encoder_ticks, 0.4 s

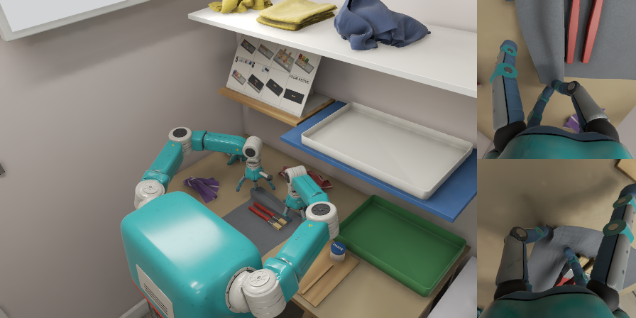R joints 96 14 -84 58 -84 80 82, 529 16 13, 0 0 -100, -94 34 0, 39, tips 0 -26 123, 96 0 109, 0 26 123, -94 0 111. L joints 87 56 -74 97 -86 87 -76, 499 213 68, 0 0 -100, -70 -71 0, 0, tips 0 -2 121, 75 0 122, 0 -14 121, -75 0 122. Torso joints 304. Base. Camera -340 -722 1153, 51 62 -59, 73 -68 -8
3145,2212,1090,2713,1089,2960,2982,39,0,-26,123,96,0,109,0,26,123,-94,0,111,3038,2686,1204,3153,1066,3034,1187,0,0,-2,121,75,0,122,0,-14,121,-75,0,122,304,0,0,2048

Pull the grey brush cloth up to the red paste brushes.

3144,2212,1090,2711,1088,2960,2981,23,0,-17,123,96,0,109,0,18,123,-96,0,108,3038,2685,1204,3152,1067,3034,1186,0,0,-14,112,76,0,122,0,6,109,-76,0,122,304,0,0,2048
